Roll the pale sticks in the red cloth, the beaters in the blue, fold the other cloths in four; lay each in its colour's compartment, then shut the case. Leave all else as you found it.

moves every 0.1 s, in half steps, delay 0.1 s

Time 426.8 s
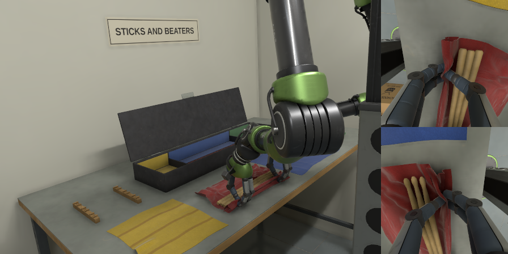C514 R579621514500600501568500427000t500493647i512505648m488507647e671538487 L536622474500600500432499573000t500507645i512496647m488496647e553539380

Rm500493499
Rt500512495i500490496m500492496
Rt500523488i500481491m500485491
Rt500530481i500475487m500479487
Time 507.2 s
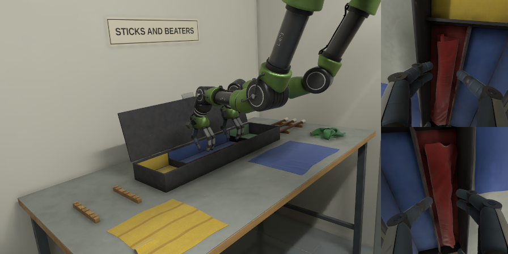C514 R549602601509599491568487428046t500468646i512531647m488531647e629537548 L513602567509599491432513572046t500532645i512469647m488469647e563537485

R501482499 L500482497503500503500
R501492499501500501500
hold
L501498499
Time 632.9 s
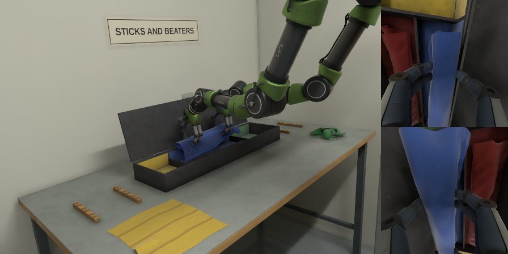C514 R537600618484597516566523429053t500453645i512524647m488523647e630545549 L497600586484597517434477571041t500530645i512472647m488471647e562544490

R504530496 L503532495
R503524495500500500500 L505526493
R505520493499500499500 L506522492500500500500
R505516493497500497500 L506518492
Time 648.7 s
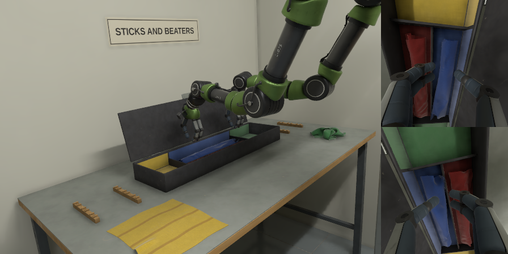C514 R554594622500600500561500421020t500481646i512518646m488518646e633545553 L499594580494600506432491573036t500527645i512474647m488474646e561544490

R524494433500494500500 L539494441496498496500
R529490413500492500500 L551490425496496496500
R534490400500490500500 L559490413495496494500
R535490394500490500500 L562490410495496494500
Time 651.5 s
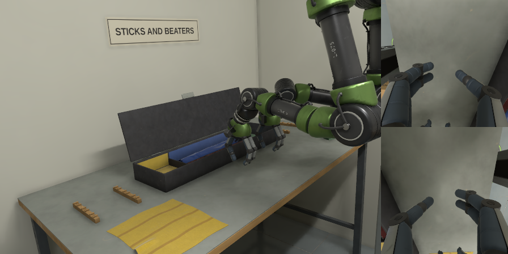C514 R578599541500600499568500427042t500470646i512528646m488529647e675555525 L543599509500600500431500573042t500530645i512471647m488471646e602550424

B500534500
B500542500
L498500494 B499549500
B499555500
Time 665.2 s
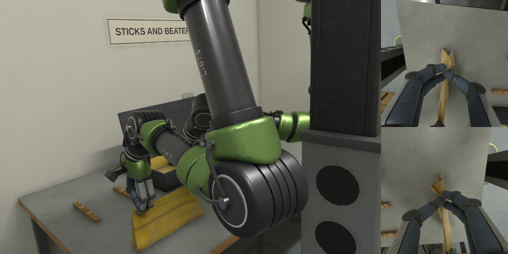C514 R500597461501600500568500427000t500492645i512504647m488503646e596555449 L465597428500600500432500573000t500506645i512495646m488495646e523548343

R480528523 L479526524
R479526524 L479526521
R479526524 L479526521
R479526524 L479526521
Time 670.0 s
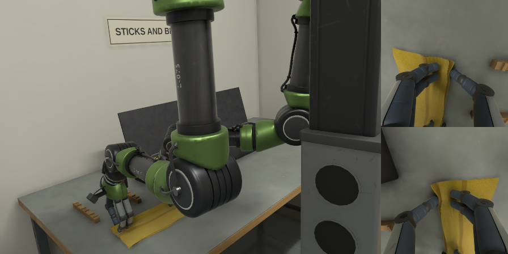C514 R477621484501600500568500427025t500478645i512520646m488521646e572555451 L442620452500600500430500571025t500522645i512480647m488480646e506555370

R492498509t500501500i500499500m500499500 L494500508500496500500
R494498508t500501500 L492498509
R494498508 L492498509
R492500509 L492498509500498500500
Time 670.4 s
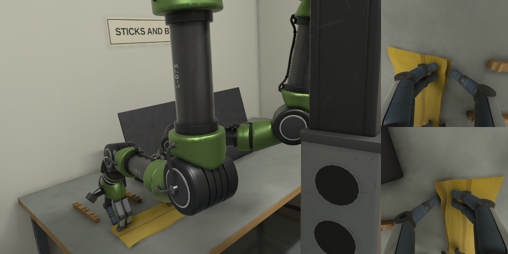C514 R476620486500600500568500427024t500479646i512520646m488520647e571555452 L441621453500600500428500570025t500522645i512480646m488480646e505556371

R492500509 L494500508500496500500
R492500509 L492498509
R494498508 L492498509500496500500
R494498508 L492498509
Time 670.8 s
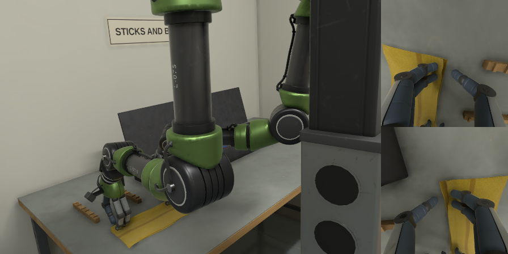C514 R474621488500600500568500427024t500479646i512520646m488520647e569554452 L440621455500600500427500569025t500522645i512480646m488480646e503556373

R492498509 L494500508
R492500509 L494500508500498500500
R494498508 L495498507
R497498505 L495498507501496501500
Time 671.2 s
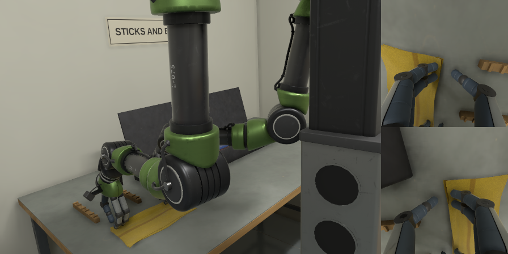C514 R473621489500600500568500427024t500479646i512520646m488520647e567554453 L438621457501600500426500568025t500522645i512480646m488480646e502555376

hold
R500500500
hold
hold
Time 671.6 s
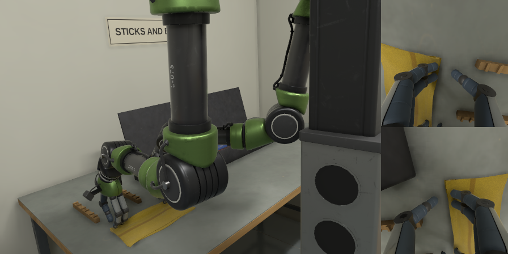C514 R472621490500600500568500427024t500479646i512520646m488520647e566554453 L437621457500600501425500566025t500522645i512480646m488480646e501555376

hold
R501492499 L501496499
R500486500 L500492497
R500476500 L500486497
R503468500 L499484499
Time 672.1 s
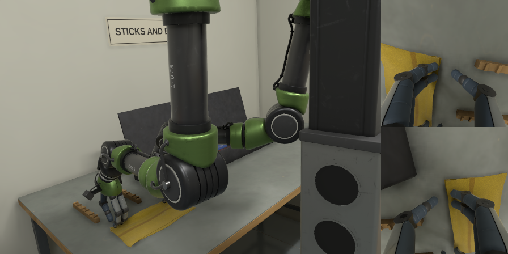C514 R472619490500600500568500427024t500479646i512520646m488520647e567554453 L437620457500600501425500566025t500522645i512480646m488480646e501555376

R517460504 L499482499
R535458506500502500500 L499480499500498500500
R555460510500506500500 L500474497500494500500
R570462513500508500500 L503472497500488500500
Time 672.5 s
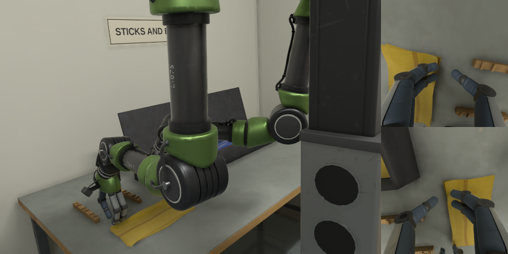C514 R475613491500600500568500427024t500479646i512520646m488520647e569554453 L437617457500600501425500566025t500522645i512480646m488480646e501555376

R580464512500508500500 L509474498500478500500
R584464514500508500500 L516476497500468500500
R583466512500508500500 L520480496499462501500
R580468512500508500500 L520482496500458500500
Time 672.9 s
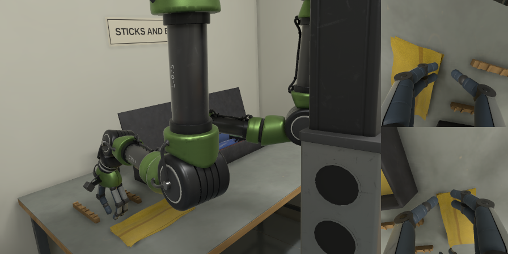C514 R490606494500600500564500423024t500479646i512520646m488520647e582556449 L439612456500600501415500553025t500522645i512480646m488480646e502555375

R572476509500508500500 L520484496500458500500
R563482505499508499500 L520486496500458500500
R552490502500506497500 L524486497500458500500
R545492500501506499500 L526488499500458500500
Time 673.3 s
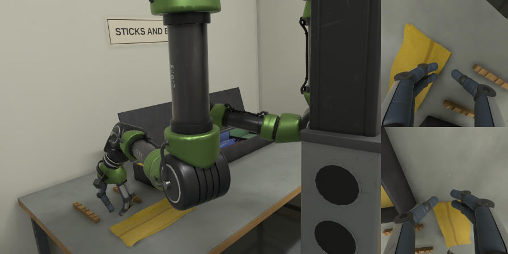C514 R500603495500600500560500420024t500479646i512520646m488520647e589555446 L441610456500600501406500533025t500522645i512480646m488480646e502555375

R541496501501506499500 L528490502499458499500
R541496501500506500500 L530494503499458499500
R540496500500506500500 L534496505499460499500
R541496498500506500500 L535498504499460501500
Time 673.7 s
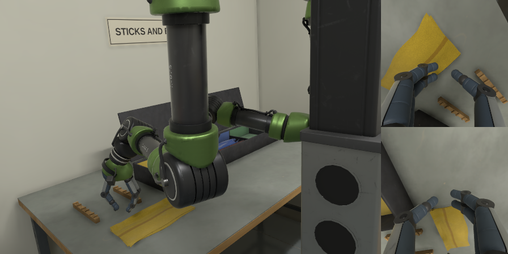C514 R507602495500600500558500418024t500479646i512520646m488520647e594555444 L446609456500600501400500508025t500522645i512480646m488480646e502555377

R540496500500506500500 L537498505499460501500
R540496500500506500500 L535498506500458500500
R540496500500506500500 L536500508499458499500
R540496500500506500500 L536500508499458499500
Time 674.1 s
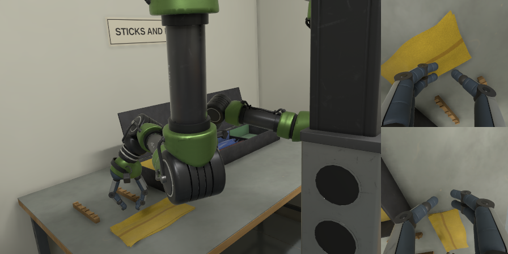C514 R515601495500600500554500416024t500479646i512520646m488520647e600554440 L453609458500600500402500481025t500522645i512480646m488480646e501555380

R540496500500506500500 L538500507499458499500
R538496498500506500500 L538498507500458500500
R540498497501506499500 L537498505500458500500
R540496500501506499500 L535498506500458500500
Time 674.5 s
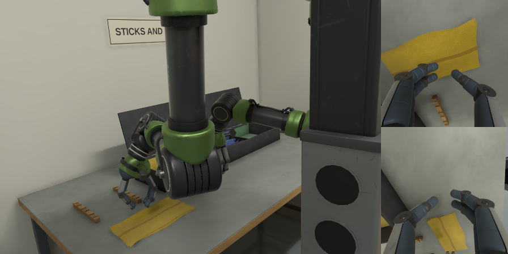C514 R521601496500600500551500414024t500479646i512520646m488520647e605552436 L459609459500600500410500457025t500522645i512480646m488480646e500555384

R541496498501506499500 L535500506500460500500
R540496500500506500500 L535500506500460500500
R534498499500506500500 L531500505499466499500
R526498499 L524498503499474499500
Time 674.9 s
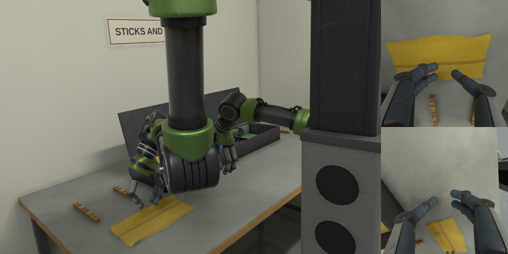C514 R527601496500600500549500413024t500479646i512520646m488520647e608551433 L464609460499600500421499439025t500522645i512480646m488480646e500554387

L514498501500484497500
hold
R501498499
L501498499500500500500
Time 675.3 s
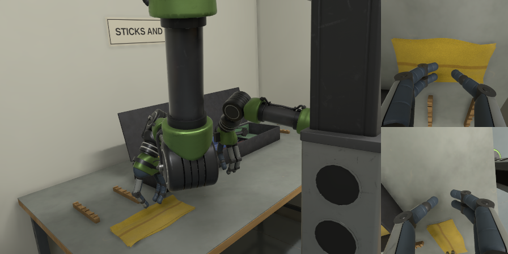C514 R530600496500600500548500412024t500479646i512520646m488520647e609551431 L467609461500600500427500432025t500522645i512480646m488480646e500554389

hold
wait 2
L500500497
B500499500
L497500497
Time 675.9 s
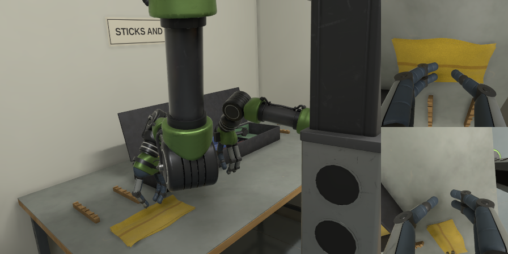C514 R530600496500600500548500412024t500479646i512520646m488520647e609550431 L467609461500600500427500432025t500522645i512480646m488480646e500554389

L496500496 B500498500
L496498496 B500497500
L496498493 B500496500
L495498491 B500496500
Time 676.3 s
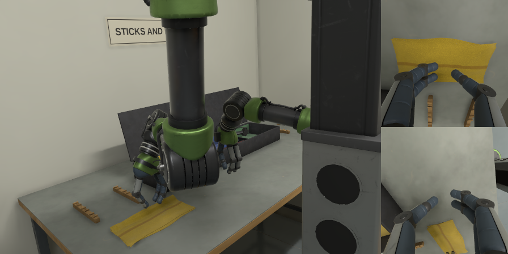C514 R530600496500600500548500412024t500479646i512520646m488520647e610550432 L467609461500600500427500432025t500522645i512480646m488480646e500554389

L494500490 B500495500
L491500490 B500494500
L489500488 B500494500
L489498488 B500493500
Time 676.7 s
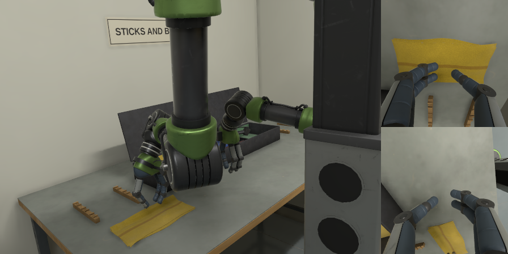C514 R532600498500600500548500412024t500479646i512520646m488520647e612550434 L467609461500600500427500432025t500522645i512480646m488480646e502554390

L488498487 B500492500
L485498486 B500492500
L485498486 B500492500
L484500482 B500491500
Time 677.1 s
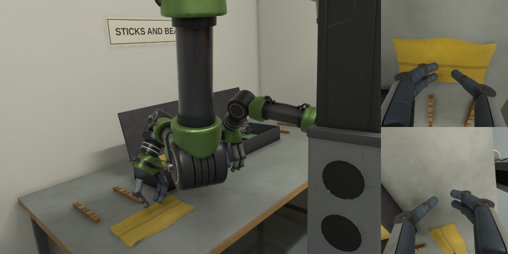C514 R535600500500600500548500412024t500479646i512520646m488520647e614550436 L467609461500600500427500432025t500522645i512480646m488480646e504555390

L484500482 B500489500
L483500481 B500489500
L481498482 B500489500
L480498480 B500488500
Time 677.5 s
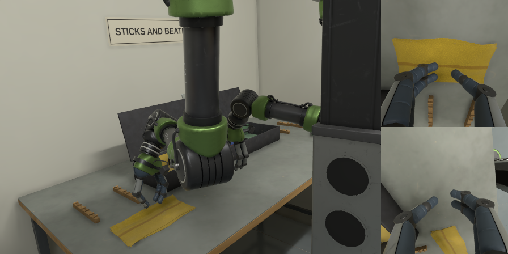C514 R538600503500600500548500412024t500479646i512520646m488520647e617550439 L467609461500600500427500432025t500522645i512480646m488480646e508555391

L479498479 B500487500
L479500476 B500487500
L479498476 B500487500
L477500475 B500486500
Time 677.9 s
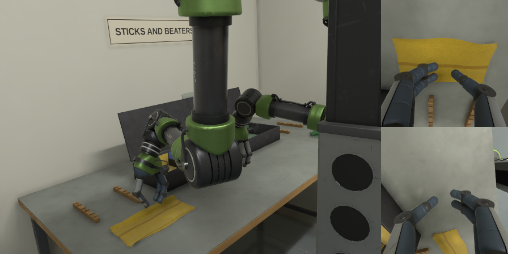C514 R542600507500600500548500412024t500479646i512520646m488520647e621551443 L467609461500600500427500432025t500522645i512480646m488480646e512555393

L476498476 B500486500
L476500476 B500485500
L475498474 B500485500
L473498473 B500484500
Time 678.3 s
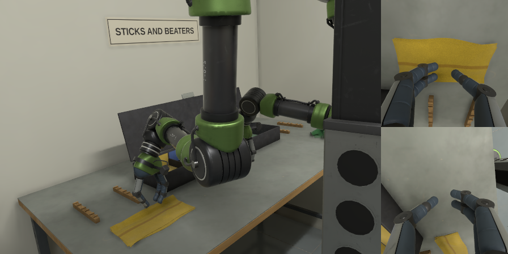C514 R546600511500600500548500412024t500479646i512520646m488520647e624551446 L467609461500600500427500432025t500522645i512480646m488480646e515555395

L473498473 B500484500
L472498471 B500484500
L472500471 B500484500
L471500470 B500483500
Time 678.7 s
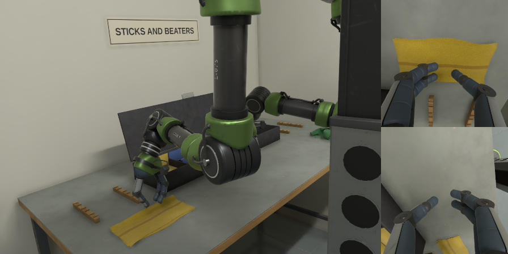C514 R551600516500600500548500412024t500479646i512520646m488520647e630551451 L467609461500600500427500432025t500522645i512480646m488480646e522555398

L472500469 B500482500
L471498470 B500482500
L472498471 B500482500
L471498470 B500482500
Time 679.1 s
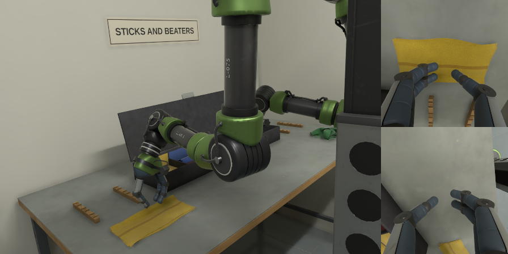C514 R556600521500600500548500412024t500479646i512520646m488520647e636551456 L467609461500600500427500432025t500522645i512480646m488480646e528555402

L469498468 B500482500
L469498468 B500482500
L469500468 B500482500
L469500468 B500481499
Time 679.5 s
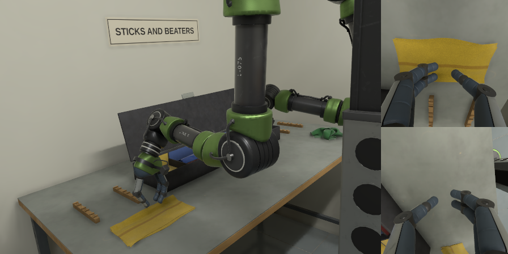C514 R562600526500600500548500412024t500479646i512520646m488520647e641551461 L467609461500600500427500432025t500522645i512480646m488480646e533555406

L469500468 B500481499
L469498468 B500481500
L469498468 B500482500
L468498467 B500482500
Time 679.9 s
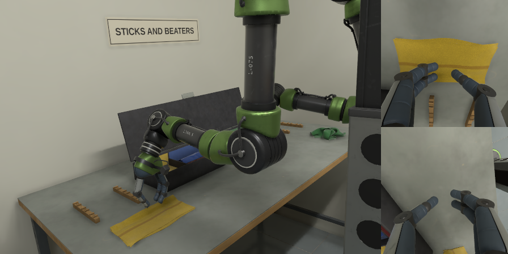C514 R567600530500600500547500412024t500479646i512520646m488520647e646551465 L467609462500600500427500432025t500522645i512480646m488480646e538555409

L467498468 B500482500
L467498468 B500481500
L469500468 B500481500
L471500470 B500481500
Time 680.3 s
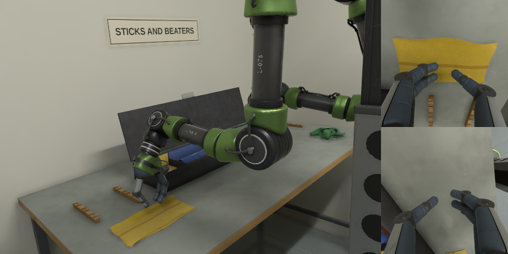C514 R573600536500600500547500412024t500479646i512520646m488520647e653551472 L467609461500600500427501432025t500522645i512480646m488480646e544555416

L471498470 B500482500
L471498470 B500482500
L471498470 B500483500
L471500470 B500483500
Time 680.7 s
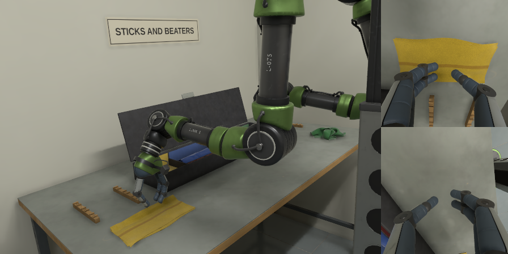C514 R578600541500600500547500412024t500479646i512520646m488520647e657551476 L467609462500600500427500432025t500522645i512480646m488480646e548555420

L471498470 B500483500
L471498470 B500483500
L472498471 B500483500
L473498473 B500483500
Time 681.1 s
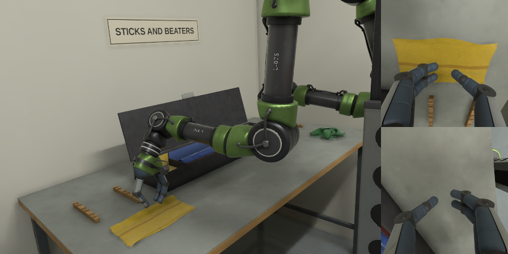C514 R584600546500600500547500412024t500479646i512520646m488520647e663551482 L467609461500600500427500432025t500522645i512480646m488480646e552555427

L473500473 B500484500
L475498474 B500485500
L475498474 B500485500
L475498474 B500485500
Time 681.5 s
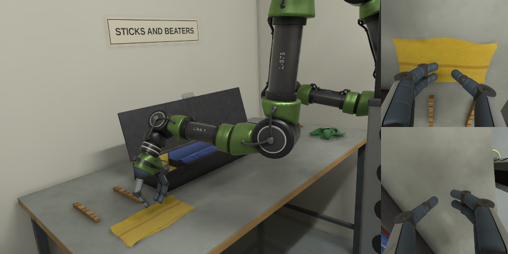C514 R588600550500600500547500412024t500479646i512520646m488520647e667551485 L467609462500600500427500432025t500522645i512480646m488480646e555555430

L476498476 B500486500
L477498477 B500486500
L479500476 B500486500
L479500476 B500487500
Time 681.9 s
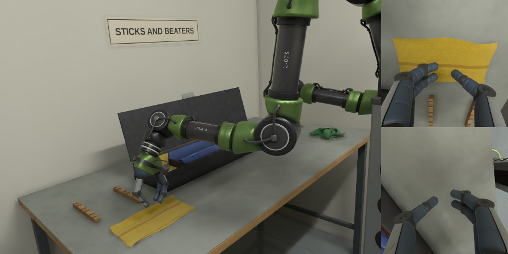C514 R593600555500600500547500412024t500479646i512520646m488520647e672551490 L467609462500600500427500432025t500522645i512480646m488480646e558555436

L480498478 B500488500
L481498479 B500488500
L481498479 B500489500
L483498481 B500490500
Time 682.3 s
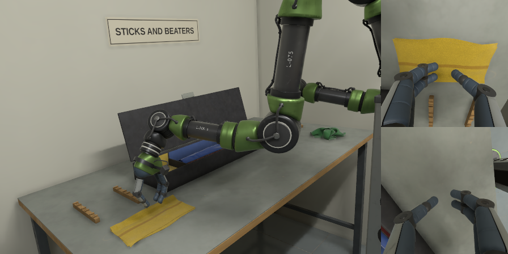C514 R596600557500600500547500412024t500479646i512520646m488520647e675551493 L467609461500600500427500432025t500522645i512480646m488480646e559555439

L483498483 B500490500
L485500484 B500490500
L487498485 B500491500
L488498487 B500492500
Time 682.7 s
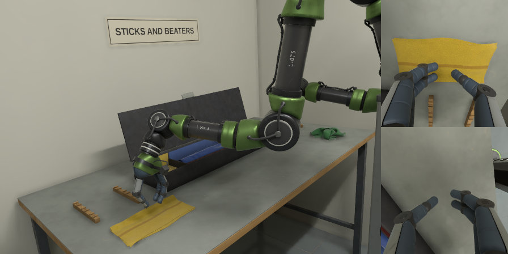C514 R599600561500600500547500412024t500479646i512520646m488520647e679551496 L467609461500600500427500432025t500522645i512480646m488480646e560555443

L488498487 B500493500
L488500487 B500493500
L489500488 B500494500
L491498490 B500495500
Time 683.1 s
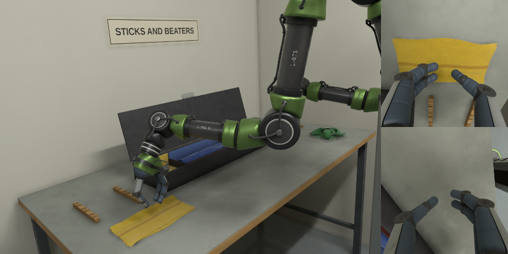C514 R601600562500600500547500412024t500479646i512520646m488520647e680550498 L467609461500600500427500432025t500522645i512480646m488480646e561554444

L493498493 B500496500
L495498491 B500496500
L496498493 B500496500
L498498494
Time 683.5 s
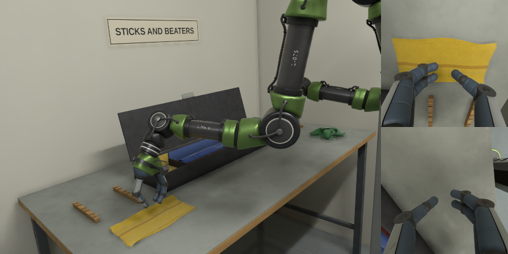C514 R603600564500600500547500412024t500479646i512520646m488520647e682550499 L467609461500600500427500432025t500522645i512480646m488480646e562554446

B500498500
L499500496
hold
hold
